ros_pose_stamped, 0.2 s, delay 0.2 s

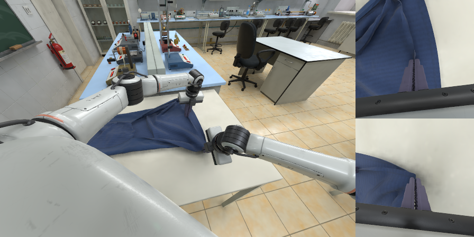R 451 81 831, 29 28 -92, -66 -63 -40, 3. L 621 278 823, 4 13 -99, 70 -71 -7, 3. Base. Head 32 46. Camera 138 43 1336, 59 37 -72, 53 -85 0
right_pose: {position: {x: 0.4507, y: 0.0810, z: 0.8311}, orientation: {x: -0.900, y: 0.384, z: -0.079, w: 0.190}}
right_gripper: {position: 0.0030}
left_pose: {position: {x: 0.6213, y: 0.2775, z: 0.8226}, orientation: {x: -0.924, y: -0.375, z: -0.043, w: 0.055}}
left_gripper: {position: 0.0025}
base: {forward: 0.0000, left: 0.0000, turn_left: 0.000}
head: {pan: 0.558, tilt: 0.801}

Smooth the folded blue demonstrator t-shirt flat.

right_gripper: {position: 0.0025}
left_pose: {position: {x: 0.6255, y: 0.2735, z: 0.8259}, orientation: {x: -0.924, y: -0.375, z: -0.047, w: 0.056}}
left_gripper: {position: 0.0033}
